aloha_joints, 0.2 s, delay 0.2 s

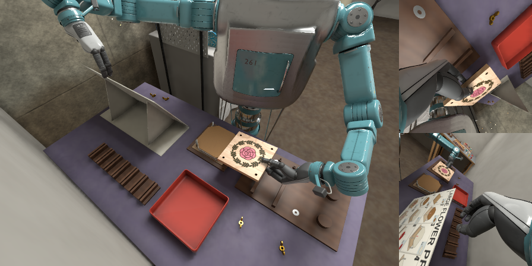R joints 115 93 -82 91 119 -92 -48, 380 -491 324, 0 0 -100, 61 79 0, 19, tips 15 30 124, 21 64 126, 4 64 125. L joints 47 24 -36 74 95 -92 97, 465 56 105, -38 -92 4, 1 4 100, 0, tips 16 -39 123, 15 -61 125, 7 -45 62. Torso joints 301. Base. Camera 830 -54 656, -61 -18 -77, -25 97 -3
[0.823, 0.411, -0.635, 1.294, 1.651, -1.609, 1.689, 0.00, 0.016, -0.039, 0.123, 0.015, -0.061, 0.125, 0.007, -0.045, 0.062, 2.010, 1.619, -1.431, 1.582, 2.071, -1.604, -0.831, 0.19, 0.015, 0.030, 0.124, 0.021, 0.064, 0.126, 0.004, 0.064, 0.125, 0.301, 0.000, 0.000, 0.000]

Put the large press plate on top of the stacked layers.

[0.730, 0.371, -0.690, 1.537, 1.561, -1.502, 1.882, 0.00, 0.017, -0.053, 0.118, 0.018, -0.049, 0.120, 0.007, -0.045, 0.062, 2.010, 1.620, -1.431, 1.583, 2.071, -1.604, -0.831, 0.20, 0.014, 0.030, 0.124, 0.021, 0.064, 0.126, 0.004, 0.064, 0.125, 0.301, 0.000, 0.000, 0.000]
